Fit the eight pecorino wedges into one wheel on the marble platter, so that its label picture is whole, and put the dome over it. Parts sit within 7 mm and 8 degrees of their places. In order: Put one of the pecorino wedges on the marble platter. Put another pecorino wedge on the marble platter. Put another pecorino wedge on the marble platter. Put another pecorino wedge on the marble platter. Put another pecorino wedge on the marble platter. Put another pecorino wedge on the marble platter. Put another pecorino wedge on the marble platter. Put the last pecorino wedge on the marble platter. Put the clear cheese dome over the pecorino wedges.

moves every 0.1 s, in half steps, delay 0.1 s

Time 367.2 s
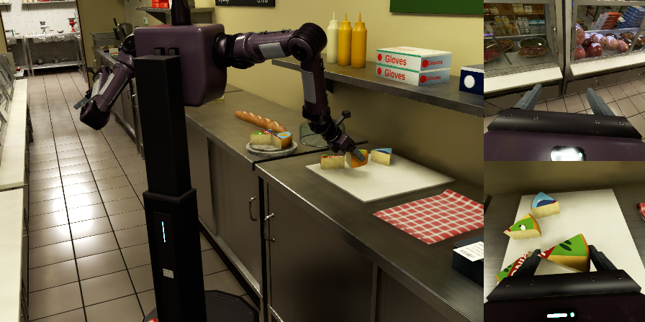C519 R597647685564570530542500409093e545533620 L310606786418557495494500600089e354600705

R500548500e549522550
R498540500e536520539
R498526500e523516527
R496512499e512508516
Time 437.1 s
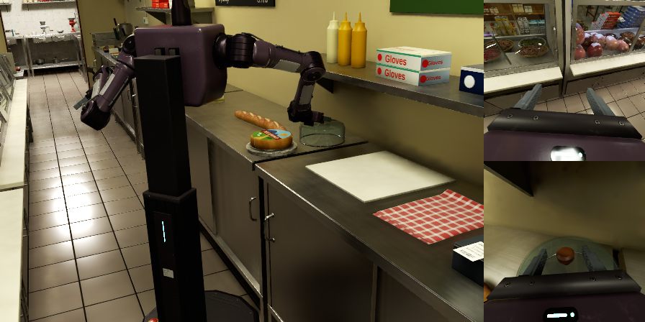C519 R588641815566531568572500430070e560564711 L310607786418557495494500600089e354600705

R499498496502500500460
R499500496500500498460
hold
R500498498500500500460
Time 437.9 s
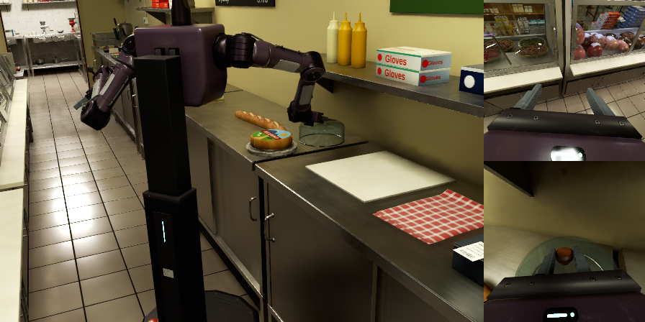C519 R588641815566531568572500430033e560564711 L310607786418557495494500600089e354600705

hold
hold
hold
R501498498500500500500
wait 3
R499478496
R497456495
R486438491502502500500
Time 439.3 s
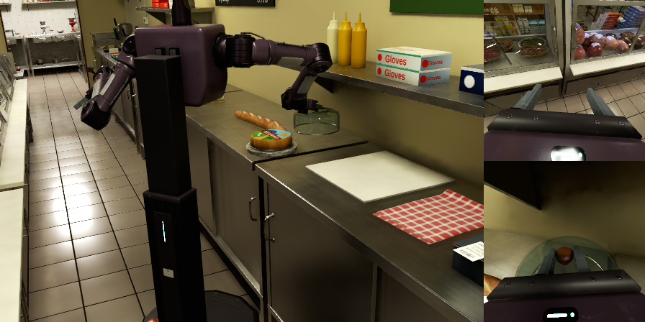C519 R577623810567531568571500430033e566554703 L310607786418557495494500600089e354600705

R407486463
R402498460
R402500460
R402500460
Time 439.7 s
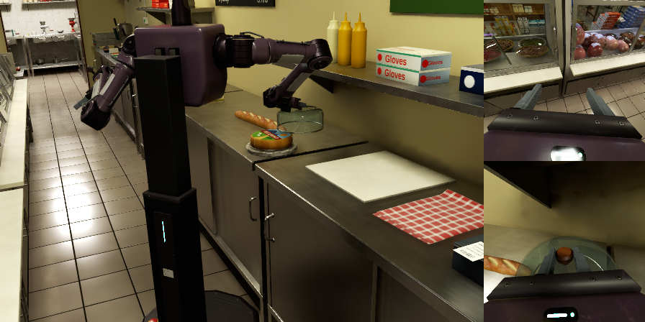C519 R559621803567531568571500430033e565552705 L310607786418557495494500600089e354600705

R402500460
R404500461
R413502463
R429502470
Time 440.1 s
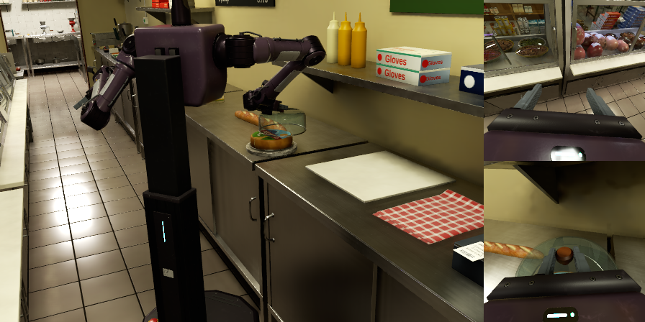C519 R535621794567531568571500430033e558550718 L310607786418557495494500600089e354600705

R447500478
R470500485
R488500493
R497498497
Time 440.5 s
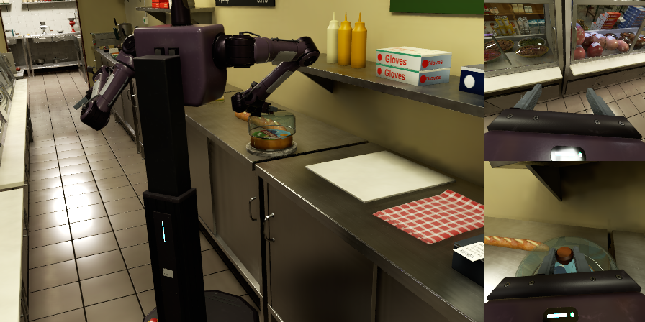C519 R528622791567531568571500430033e556551722 L310607786418557495494500600089e354600705

hold
hold
R499518496
R501538496
R501552496
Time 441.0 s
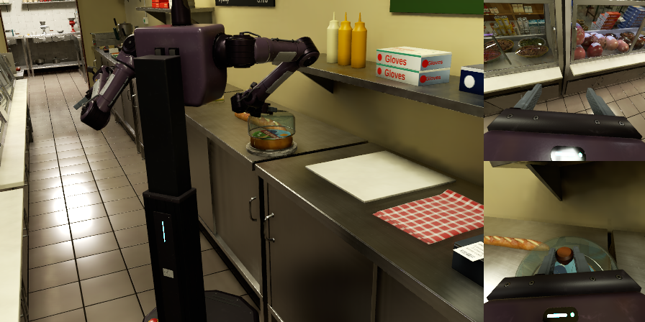C519 R527625791567531568571500430033e554553724 L310607786418557495494500600089e354600705

R501556496500498500500
R501546496
R499530496
R499514496
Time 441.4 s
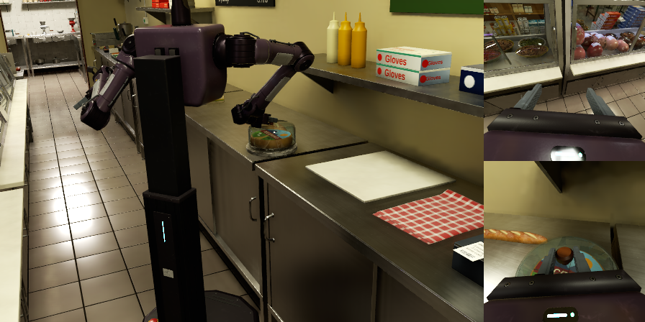C519 R528635791566530568572500430033e550557727 L310607786418557495494500600089e354600705

hold
hold
hold
R501502498500500500529
hold
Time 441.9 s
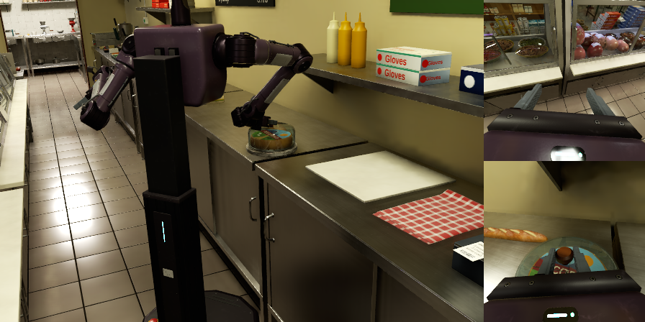C519 R527637791566530568572500430033e550558727 L310607786418557495494500600089e354600705

hold
hold
hold
R501498498
hold
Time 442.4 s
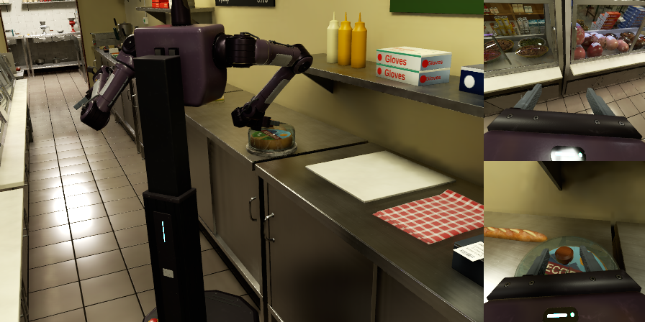C519 R528637791566531568572500430062e550558727 L310607786418557495494500600089e354600705

hold
R501498496
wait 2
R490486486
R479472472
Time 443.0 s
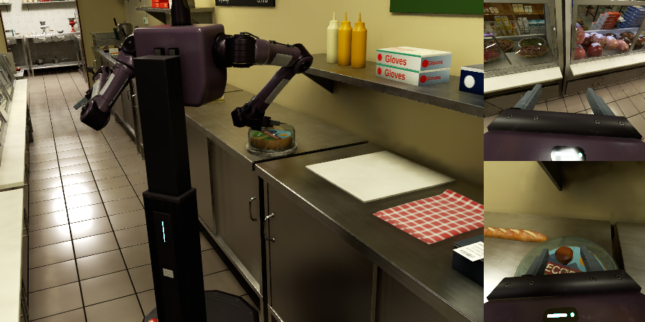C519 R527637791566530568572500430062e550558727 L310607786418557495494500600089e354600705

R468460462e507486496
R461450456e512492489
R459442448e518500481
R466440442500502500500e521508475
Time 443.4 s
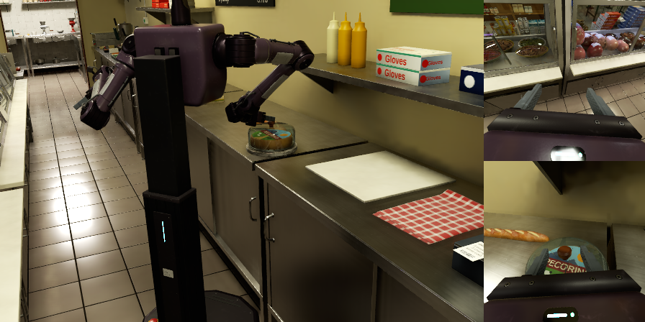C519 R521629784566531568572500431062e551555726 L310607786418557495494500600089e354600705

R504450439497506503500e538502452
R547464437495510505500e553488430
R573474437495514505500e558488408
R582480439494518508500e553490395
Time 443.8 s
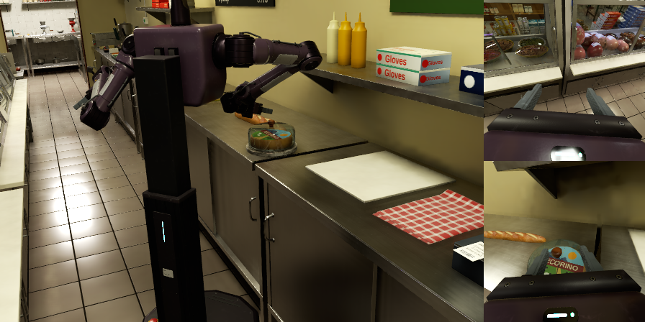C519 R523617769569535564568500427062e563554710 L310607786418557495494500600089e354600705

R583484441494518508500e546490384
R581484444494516508500e535486381
R581484442494516508500e525480373
R581482442494516508500e513480374 Le498498500
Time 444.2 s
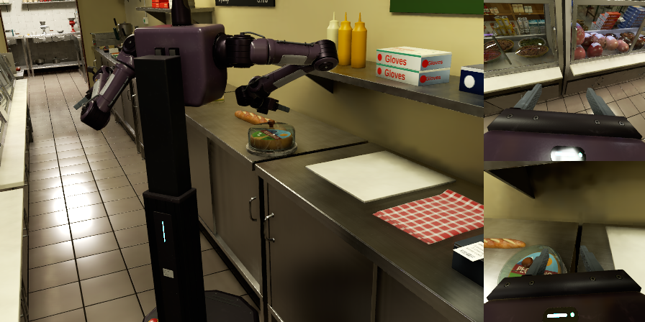C519 R539614758573541554559500420062e570552690 L310607786418557495494500600089e354600705

R575484445496516507500
R570486450496516507500
R558488459497512505500
R544490467499508504500
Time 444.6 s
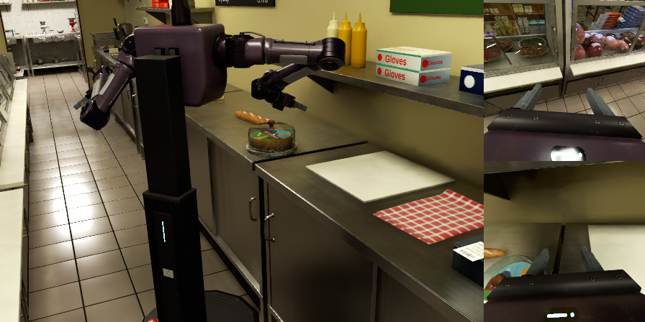C519 R558610745577549542548500412062e569547658 L310606786418557495494500600089e354600705

R524494482499504502500
hold
hold
hold
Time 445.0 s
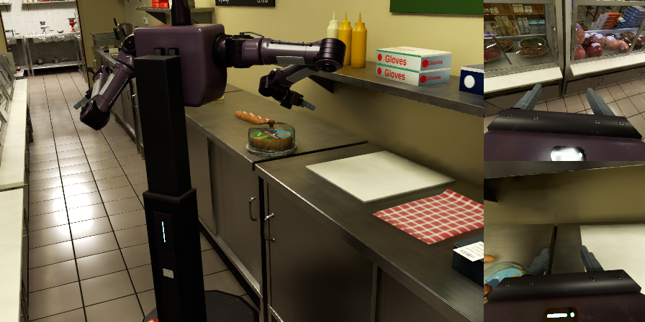C519 R562610742577550540546500411062e567547652 L310606786418557495494500600089e354600705

hold
R499498496
hold
R497500497
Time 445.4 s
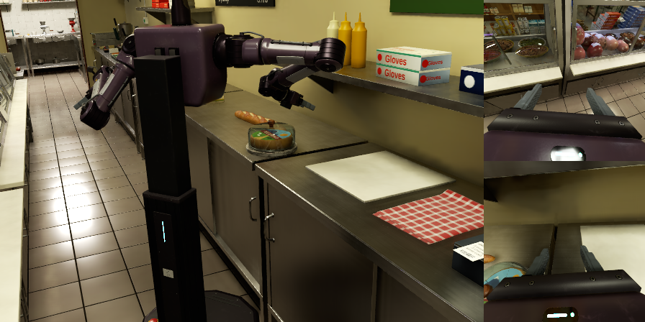C519 R562610742577550540546500411062e567547652 L310607786418557495494500600089e354600705

hold
hold
hold
hold
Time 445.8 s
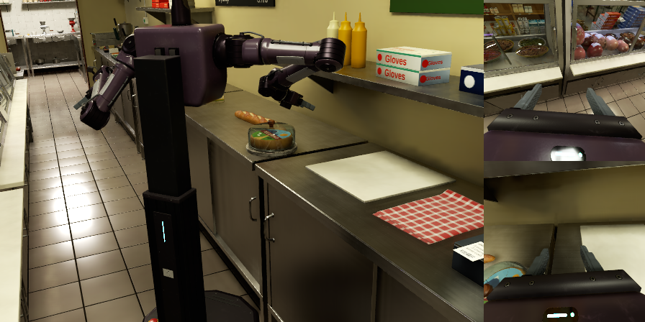C519 R562610742577550540546500411062e567547652 L310607786418557495494500600089e354600705

hold
hold
hold
hold
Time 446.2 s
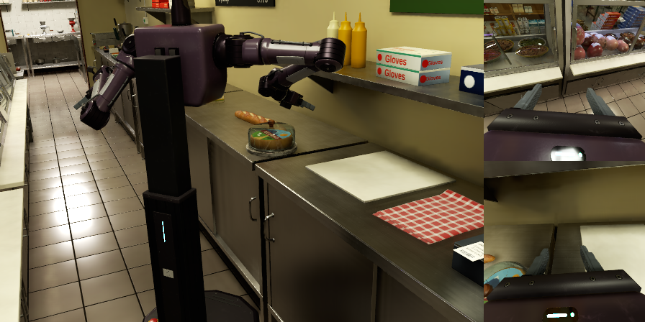C519 R562610742577550540546500411062e567547652 L310606786418557495494500600089e354600705

hold
hold
hold
hold
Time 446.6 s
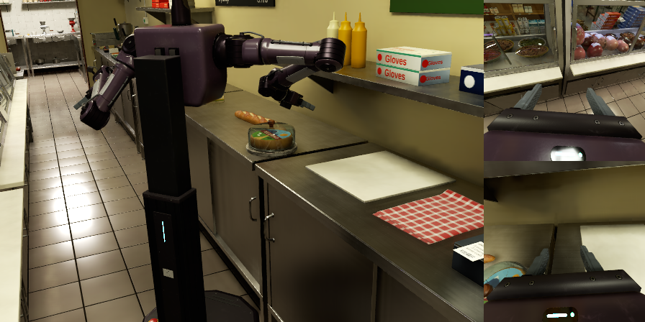C519 R562610742577550540546500411062e567547652 L310607786418557495494500600089e354600705

done
